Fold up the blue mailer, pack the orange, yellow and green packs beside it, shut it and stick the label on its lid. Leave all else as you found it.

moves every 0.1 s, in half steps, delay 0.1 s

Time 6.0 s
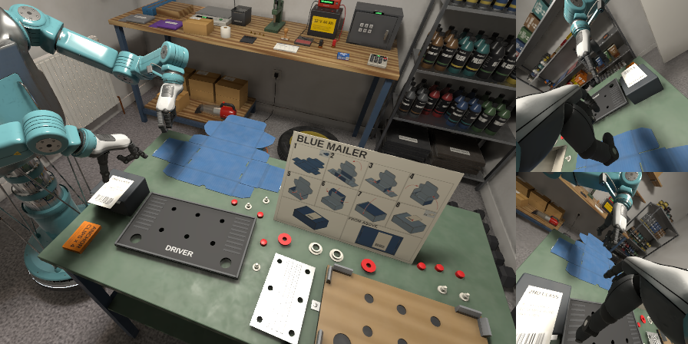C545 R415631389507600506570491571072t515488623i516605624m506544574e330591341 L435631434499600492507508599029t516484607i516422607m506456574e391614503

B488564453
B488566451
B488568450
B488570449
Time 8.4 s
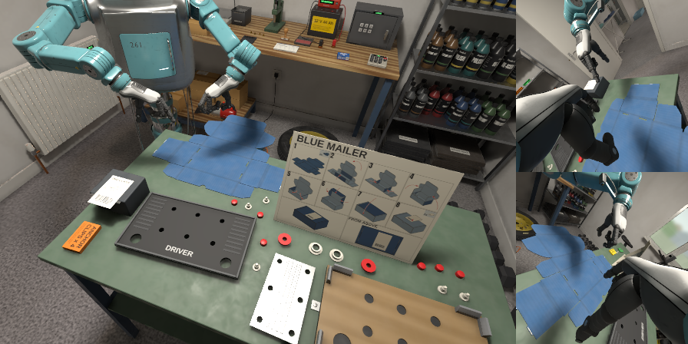C545 R422631445509600499599491492072t515488623i516605624m506544574e331591479 L470631458493600495581508558029t516484607i516422607m506456574e494614536

B493533475
B494529479
B495525482
B496521485
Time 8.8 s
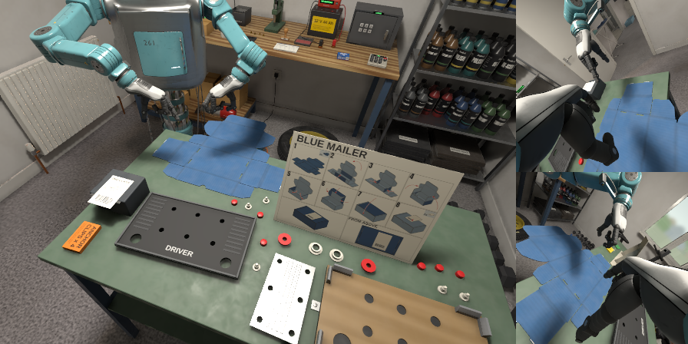C545 R425631449509600498598491484072t515488623i516605624m506544574e336591489 L474631458493600496585508552029t516484607i516422607m506456574e502614534

B496516488
B497511491
B498506495
B500503498
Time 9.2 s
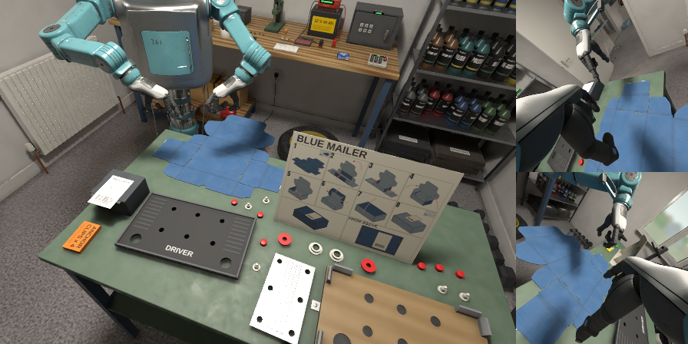C545 R426631450509600498598491481072t515488623i516605624m506544574e339591493 L475631458493600496587508549029t516484607i516422607m506456574e506614533

B501507495
B501517486
B502529477
B503540469
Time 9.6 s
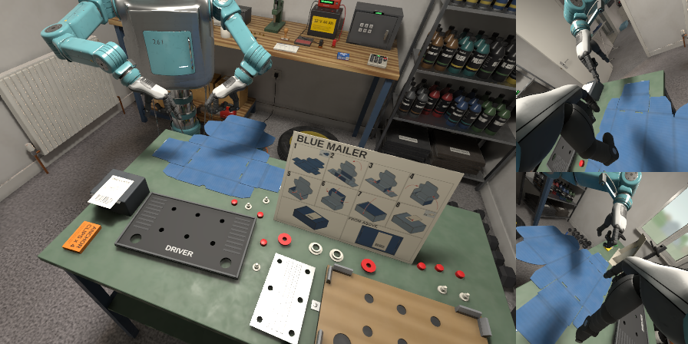C545 R426631450509600498597491478072t515488623i516605624m506544574e342591496 L476631457493600496588508546029t516484607i516422607m506456574e510614530

B504549462
B505556457
B506560453
B507563450
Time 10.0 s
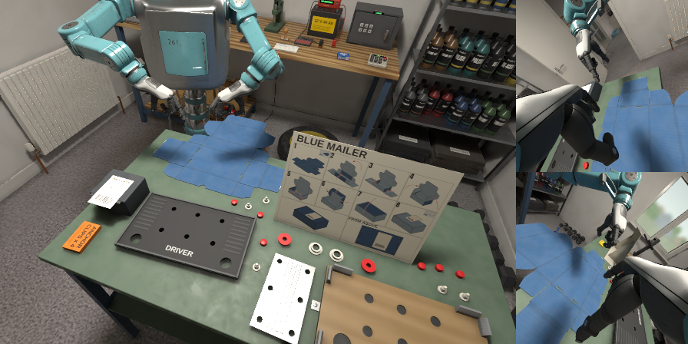C545 R432631449508600497594491467072t515488623i516605624m506544574e354591506 L482631450492600497593508535029t516484607i516422607m506456574e525614518

B507564449
B507562451
B506558454
B506553458
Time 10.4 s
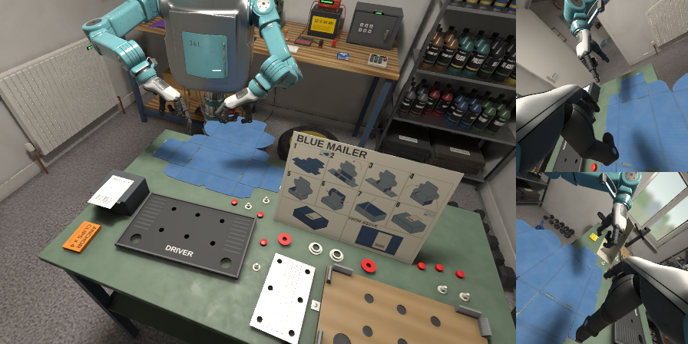C545 R438631447508600495588491453072t515488623i516605624m506544574e369591515 L488631440492600498598508520029t516484607i516422607m506456574e540614500

B505546463
B503537470
B502527478
B501516487
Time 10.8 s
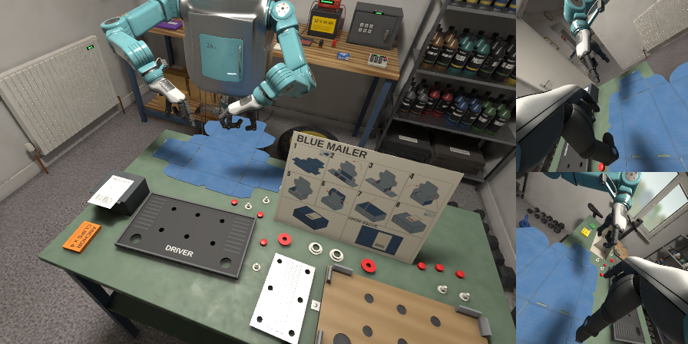C545 R442631445507600495582491443072t515488623i516605624m506544574e379591519 L490632433492600499599508510029t516484607i516422607m506456574e548614489

hold
hold
hold
hold
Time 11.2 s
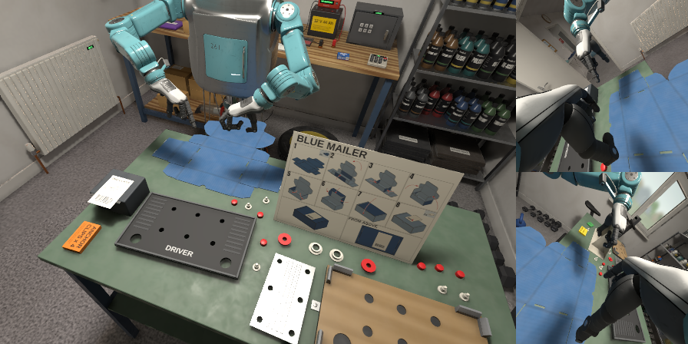C545 R441631445507600494581491442072t515488623i516605624m506544574e380591520 L490631432492600499599508508029t516484607i516422607m506456574e549614488

hold
hold
hold
R500502500 L500502500
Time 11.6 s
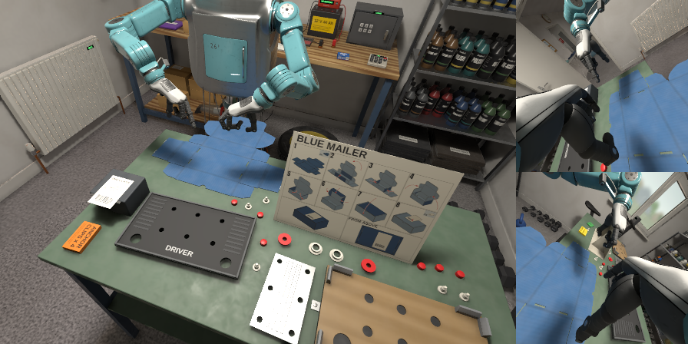C545 R442631445507600495581491442072t515488623i516605624m506544574e380591520 L490631432492600499599508508029t516484607i516422607m506456574e549614488

R500512500e503528499 L500512500e501512498
R500526500e503558497 L500526500e500528496
R499542497e504574495 L499542497e501544494
R499552497e503578495 L499552497e503552495
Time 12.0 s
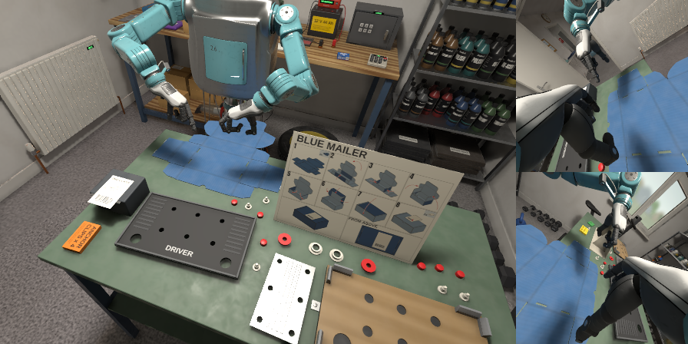C545 R442637445507600495581491442072t515488623i516605624m506544574e380601519 L490637432492600499599508508029t516484607i516422607m506456574e549619487

R500554500e503576495 L501554498e504554495
R500546500502500501500e501566494 L500546500e505550494
R500540500e497560492 L500540500502500501500e503548493
R500544500e496562494 L500542500e504550491
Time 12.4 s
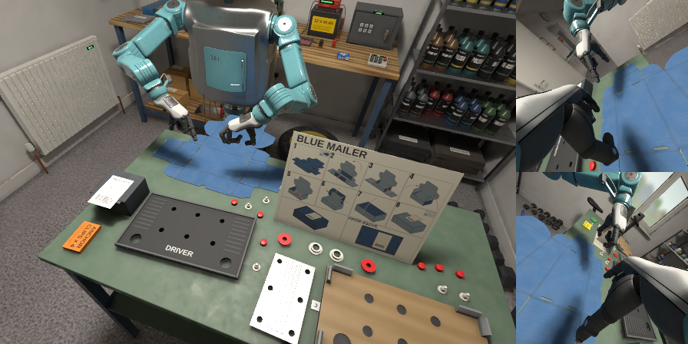C545 R442647445507600495581492442072t515488623i516605624m506544574e380616518 L490647431492600500599508508029t516484607i516422607m506456574e550631486

R500544500e494562493 L500542500e506550492
R500542500e494562493 L500542500e506550492
R500542500e496562494 L500542500e506550492
R500542500e497562492 L500542500e506548492
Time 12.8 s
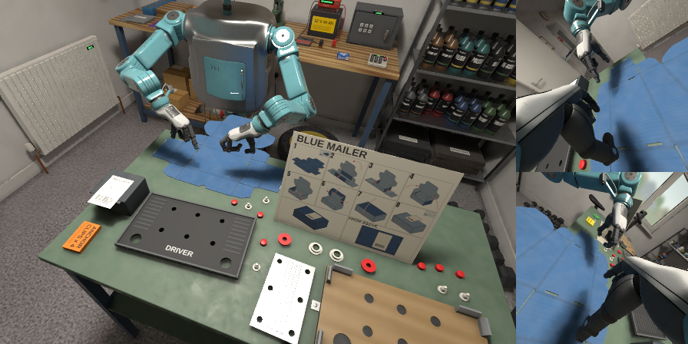C545 R442656445507600495581492442072t515488623i516605624m506544574e380629516 L490657431491600500599509508029t516484607i516422607m506456574e551641484

R500538500e497560492 L502538501e509546491
R500528500498500499500e498556490 L502528501498500499500e508544488
R502514501e500544491 L499514502e507530490
R501502503e502522496
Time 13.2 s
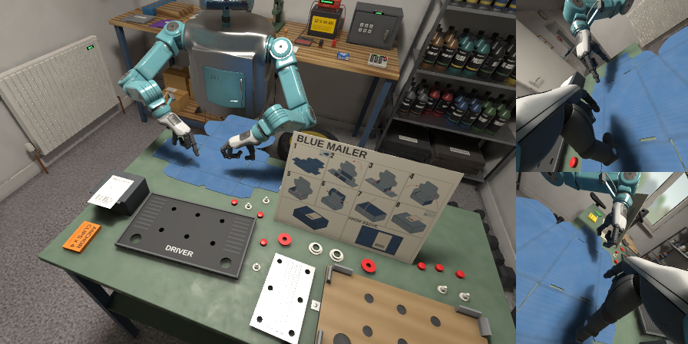C545 R442663445507600495581491442072t515488623i516605624m506544574e379641514 L490663432492600499599508509029t516484607i516422607m506456574e553650482

hold
hold
L500504500
hold
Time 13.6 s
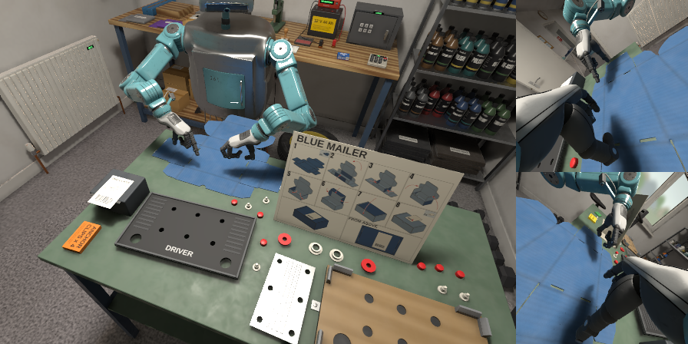C545 R442662445507600495581491442072t515488623i516605624m506544574e379641514 L490662432492600499599508508029t516484607i516422607m506456574e553650482

R513506495502492501500 L492508483
R542514486505478503500 L473524448498504504500
R565522477508468506500 L456538418499506506500
R571524475508464506500 L452542408500506504500
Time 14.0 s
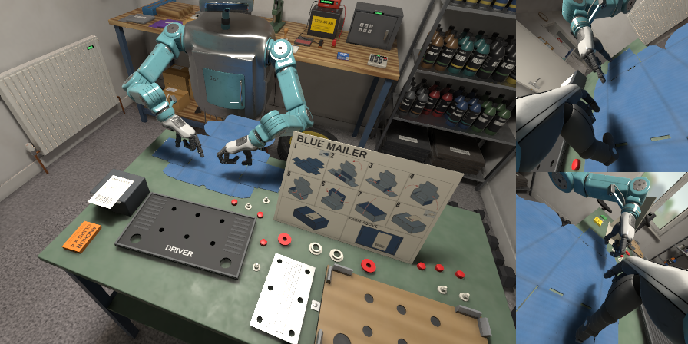C545 R449665443506600499588495454072t515488623i516605624m506544574e388639509 L485667422489599500599511506029t516484607i516422607m506456574e545647478

R570522477509464504500 L459534422498504504500
R569522479509464504500 L474520455
R559526481507468503500e596446469 L490510482
R534536489e553466485
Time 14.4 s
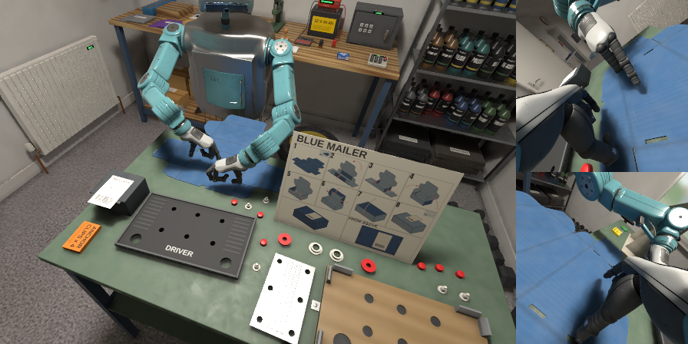C545 R464670439502600507598500478072t515488623i516605624m506544574e409630501 L479672411488599500599512504029t516484607i516422607m506456574e535640473

R506542496499496502500e514494498
R496532500e499506502 L498500499
R494518499e491504500
R480516504e471506502
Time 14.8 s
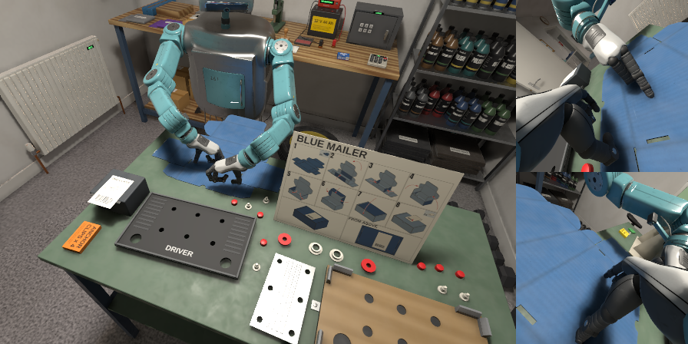C545 R465674438501600506598500480073t515487623i515606624m506544574e410628501 L479671411488599499599512504029t516484607i516422607m506456574e535640473

R465516510e453508507
R454516514e447508511
R454516514i500497501e448512512
R454516514e452514513
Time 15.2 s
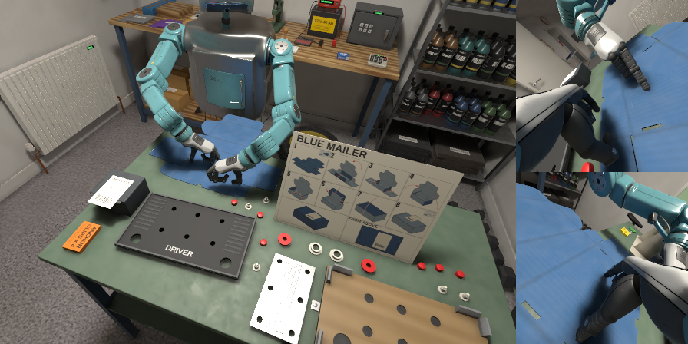C545 R458674440501600506598501480072t515488623i515608623m506544574e401628502 L479671411488599499599512504029t516484607i516422607m506456574e535640473

R454516514
R454514514i500495502
R456514515
R454514514
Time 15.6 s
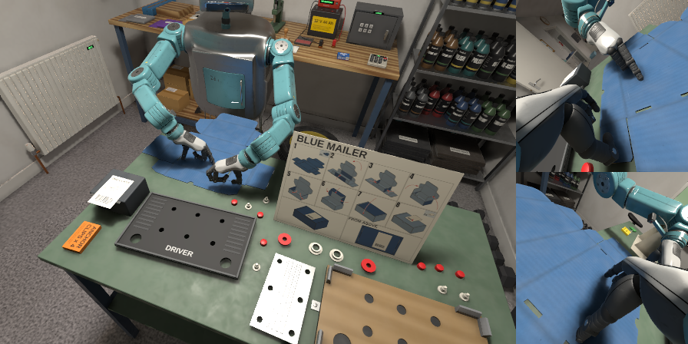C545 R450674443501600506598500480072t515488623i515608623m506544574e393630504 L479672411488599499599512504029t516484607i516422607m506456574e535640473

R454516514i500494502 L500504500
R454516514 L500514500
R463518514t501499500 L499522497
R482526505
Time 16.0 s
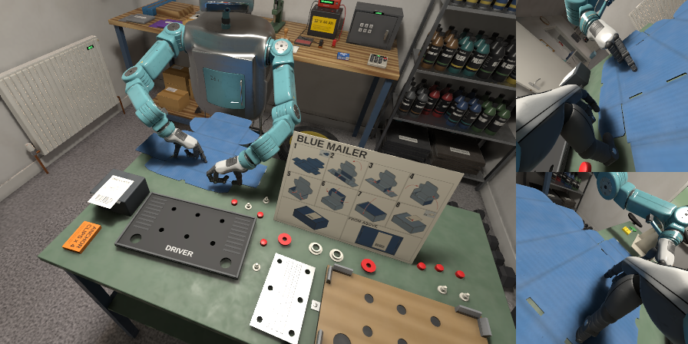C545 R443674445501600506598500480072t515488623i515606623m506544574e387631507 L479674411488599499599512504029t516484607i516422607m506456574e534641474

R498532499i501495502
R500532500i501495502
hold
Rt500503501
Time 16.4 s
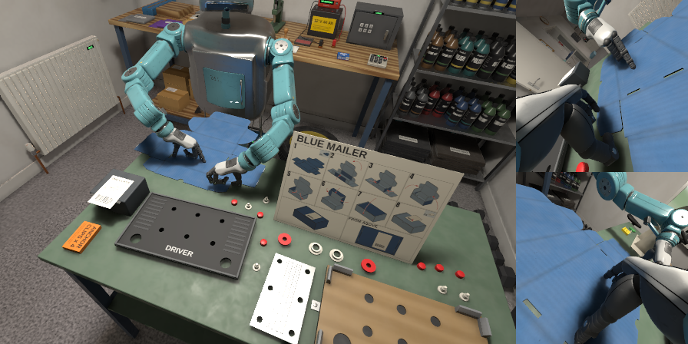C545 R444675445502600505598499480074t516484622i515604624m506544574e387631507 L479674411488599499599512504029t516484607i516422607m506456574e534641474

Rt500504502
Rt500505502i501498501
Rt500506502
Ri501499500 L500504496
Rt499507502
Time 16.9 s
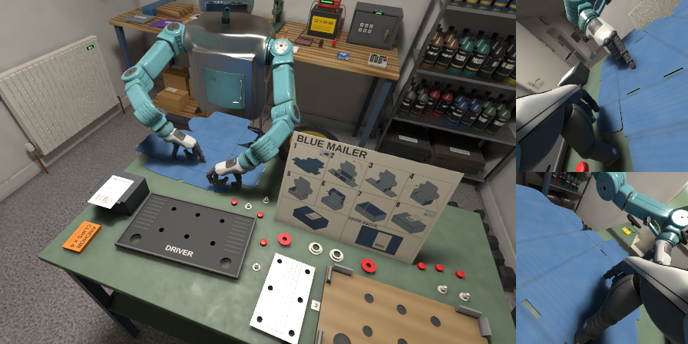C545 R444675445502600505598499480074t516484622i515604624m506544574e387631507 L479674411488599499599512504029t516484607i516422607m506456574e534641474

Rt499508502
Rt499509503i500501500
hold
Rt499510503
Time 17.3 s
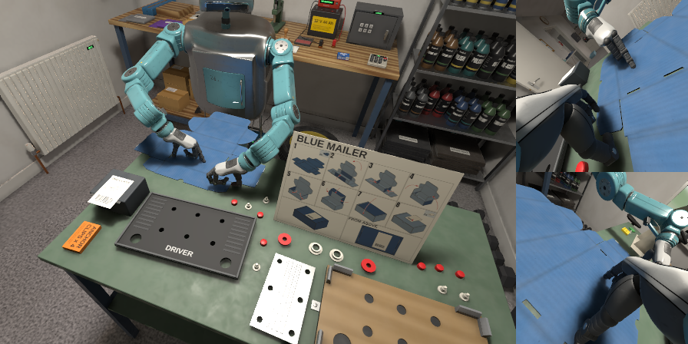C545 R444675445502600505598499480074t515485622i515604624m506544574e387631507 L479675411488599499599512504029t516484607i516422607m506456574e534641474

Rt499510503i500501500 L500504496
Rt499510503 L500514491501500498500
Rt499510503 L499522488500500496500
Rt499510503 L498526490501498494500
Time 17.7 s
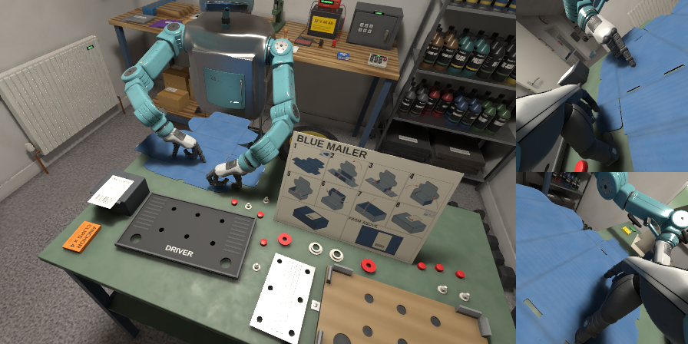C545 R443675445501600506598500480073t515486622i515606624m506544574e387631507 L479677410489599499599511504029t516484607i516422607m506456574e533640473

Rt499511503 L497522492
L494518495
L487518499
Rt500511503 L484518501
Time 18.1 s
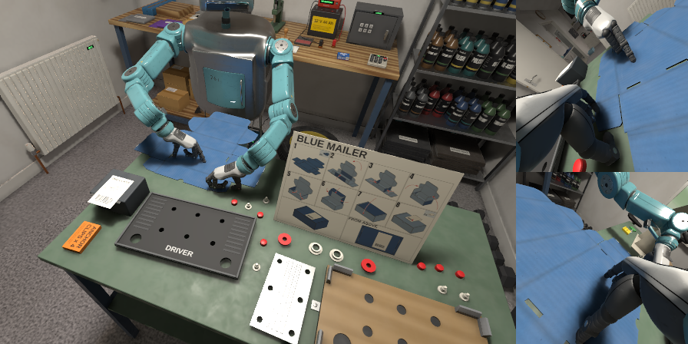C545 R443675445501600506598500480073t515487623i515606623m506544574e387631507 L478678410491600499599509505030t516484607i516422607m506456574e531639473

L486516502502500505500
L493510501502500521500
L497504501499500535500
Rt500512503i501498500 L500502500499500541500
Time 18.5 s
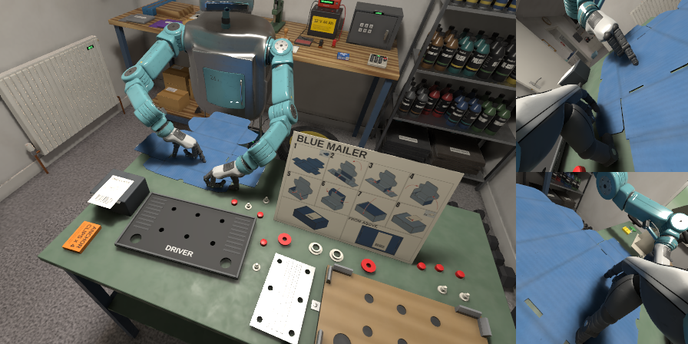C545 R443675445501600506598500480073t515487623i515606623m506544574e387631507 L477676410480598498598520505030t515485607i516422607m506456574e533643475

L500498500500500542500
Ri501498501 L500496500500502542500t502499499
L500492500500502544500
Rt500513504 L500490500500500544500t502498499
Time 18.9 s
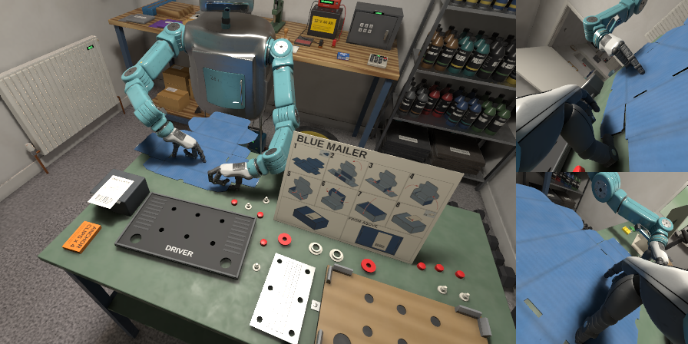C545 R443675445501600506598500480073t515487623i515606623m506544574e387631507 L477673410453588497588548504030t515485607i516422607m506456574e536648477

L497486501500500544500
L492480503500500542500
Rt500514504i501497501 L482474505500500538500t502498499
L466472511500500524500
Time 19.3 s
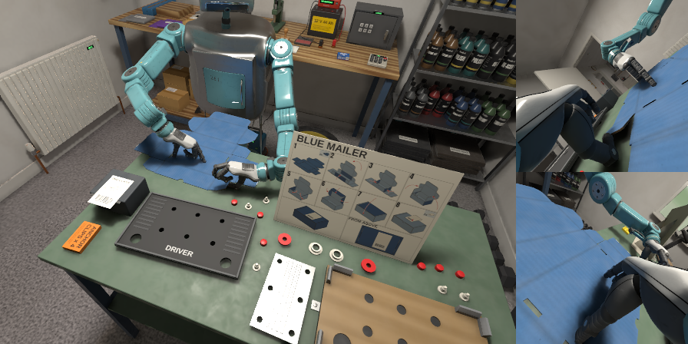C545 R443675445501600506598500480073t516486623i516606624m506544574e387631507 L477667410430571496571570504029t515484607i516422607m506456574e536651479

L451476515500502504500
Rt499514504i501498500 L439492518503504484500
Rt499515504 L435508521503508470500t503503501
Ri501496501 L438522520503512464500
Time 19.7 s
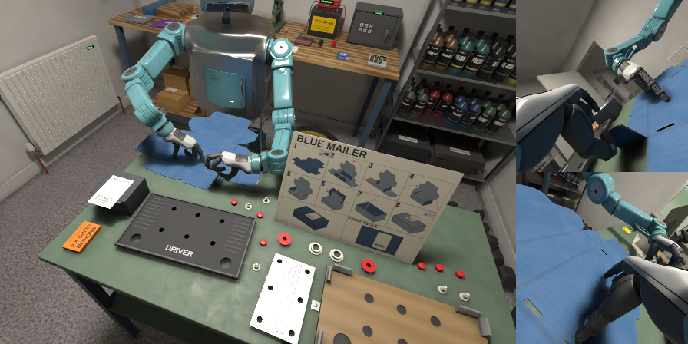C545 R443675445501600505598500480073t515487623i515607623m506544574e387631507 L468662414437577498577563501024t517479605i516422607m506456574e533651479

Ri501494502 L445522514501514465500t501506502
Ri500492503 L457510513498516466500t500503501
Ri500490503 L460516515498516466500
Rt499515504i501488504 L460524515497514463500t499502500
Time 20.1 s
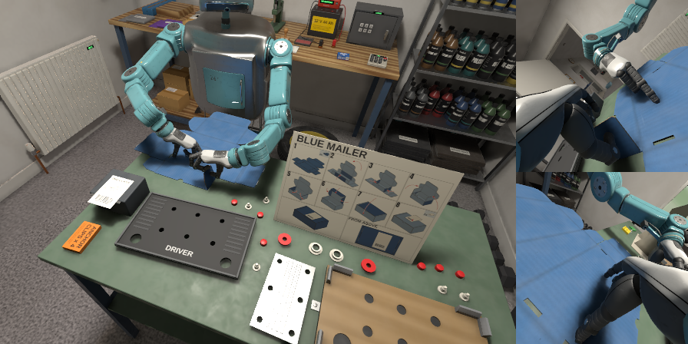C545 R443675445501600506598500480073t516487623i516606623m506544574e387631507 L458666418459591503591542492031t517485607i516422607m506456574e525643475

Ri501487504 L461530513496510465500t499501500
Ri500486504 L465536510496506470500t499500500
Rt498516504i500485503 L472538507497502477500
L480536504499500484500t500499499
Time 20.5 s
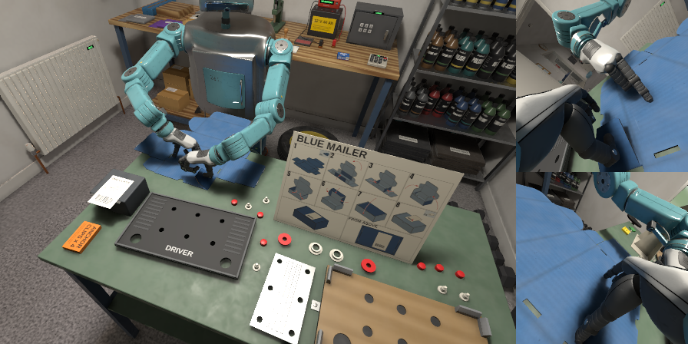C545 R444674445502600506598499480073t516486622i515604624m506544574e387631507 L452673421480598503597520486031t516486607i516422607m506456574e518638474

L491522500498498490500t500499499
Rt499517504i501486503 L513486491499498493500t500499499
L536460488500496496500
Rt499518504 L562450493500494496500
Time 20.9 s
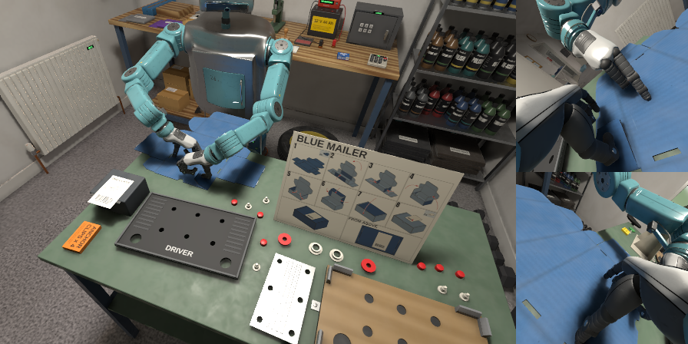C545 R444674445502600506598499480073t515486622i515604624m506544574e387631507 L455670420486599501598514488029t516484607i516422607m506456574e519637473

Rt498519504 L579462510502494496500e579524501
L589472526501496498500
L597486529
L604508517
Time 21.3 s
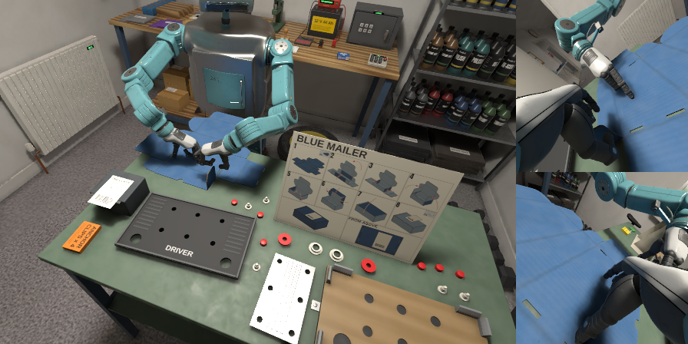C545 R444674445502600506598499480072t515486623i515604624m506544574e387631507 L473664425488599500599512491029t516484607i516422607m506456574e536644475

Rt499519504 L607526503502502501500
Rt499520504 L607534497
L607536497
L605536496
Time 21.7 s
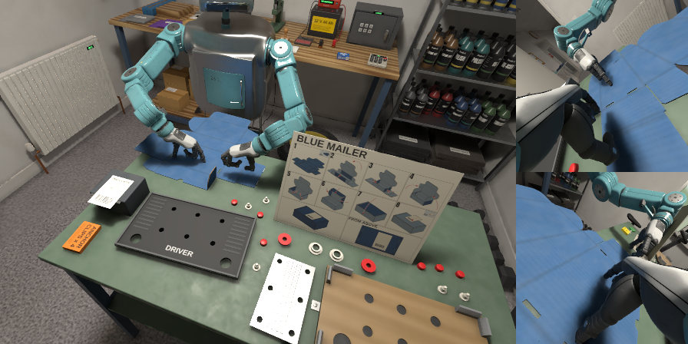C545 R444674445502600506598499480072t515487623i515604624m506544574e387631507 L496669426488599500599512490029t516484607i516422607m506456574e551648480

L590534495
L553524496
Rt499520504 L517514497
hold
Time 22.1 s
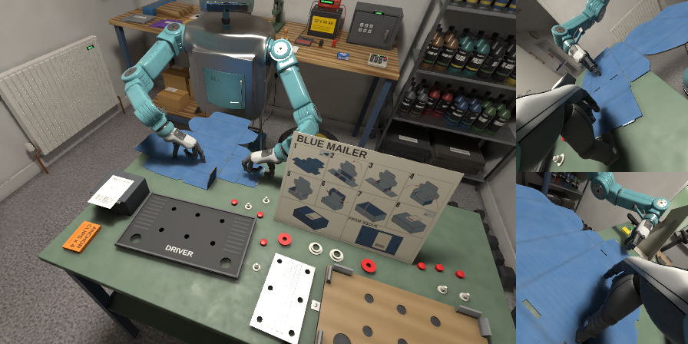C545 R444674445502600505598499480071t515487623i515604624m506544574e387631507 L509674426487599501599513490029t516484607i516422607m506456574e558649483

hold
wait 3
L497504497
hold
hold
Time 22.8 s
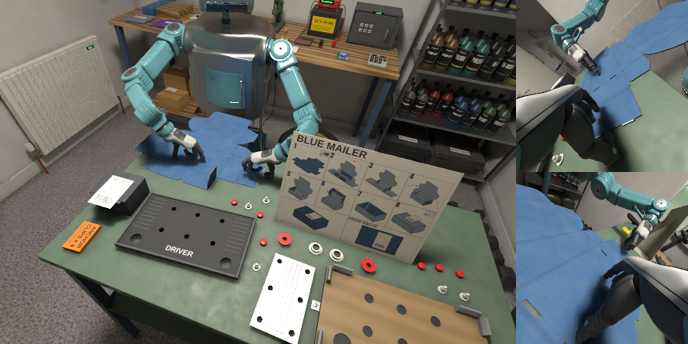C545 R444674445502600505598500480071t515488623i515604624m506544574e387631507 L508674426488599501599512490029t516484607i516422607m506456574e558649483

hold
Rt499519504
hold
Rt498517504
hold
Rt498516504
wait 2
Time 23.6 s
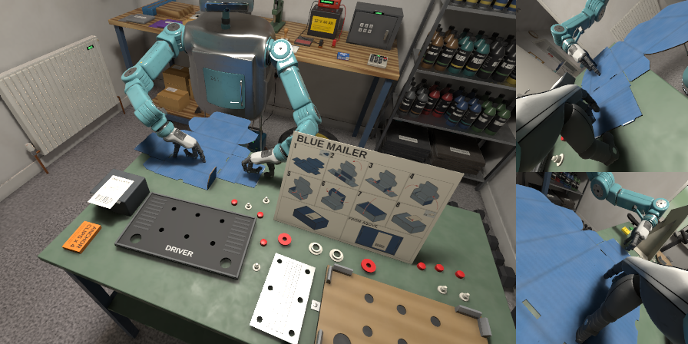C545 R444674445502600506598499480071t515488623i515604624m506544574e387631507 L508674426488599501599512490029t516484607i516422607m506456574e558649483

hold
Rt499516504
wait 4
L499504497
Rt499515503
hold
Ri502486503
hold
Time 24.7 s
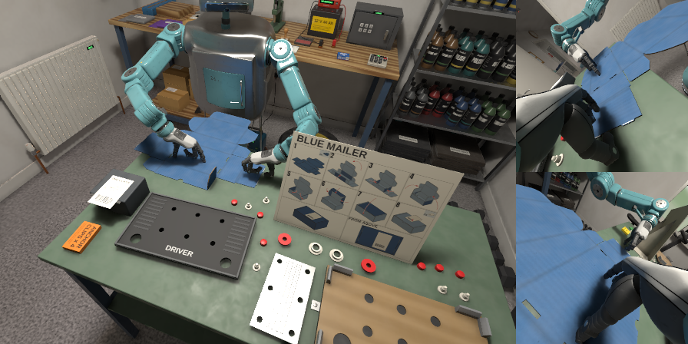C545 R444674445502600505598499480072t515487623i516604624m506544574e387631507 L508674426488599501599512490029t516484607i516422607m506456574e558649483

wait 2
Ri501486503
hold
Rt499516504
Rt499517504
hold
L499510497501502498500
Rt499516503 L497520497502502496500
Rt498515503 L493526497500500496500
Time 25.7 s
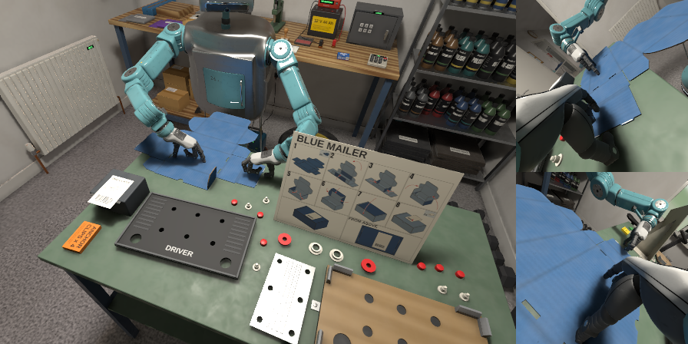C545 R444674445502600505598499480071t515487623i516604624m506544574e387631507 L508676426489599501599511489029t516484607i516422607m506456574e557649483

Ri500486503 L493526497500500496500
Rt498514503 L492520498
Rt499513503 L487518500
Rt499513503 L481518502
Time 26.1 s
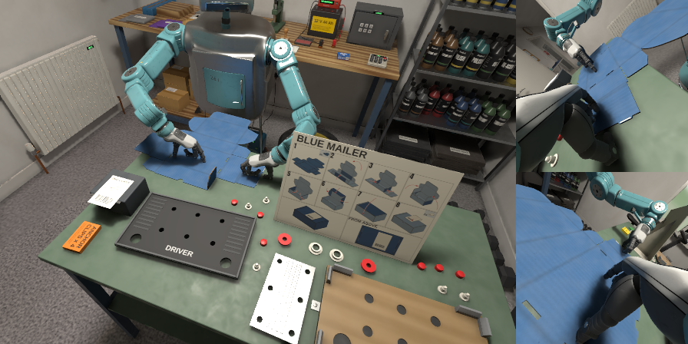C545 R444674445502600505598499480072t514487622i515603624m506544574e387631507 L507678426491600500599508489029t516484607i516422607m506456574e556649483

L480518504
L488512503502502514500
Ri502487503 L495508502505502531500t500501500
L500502500508500541500
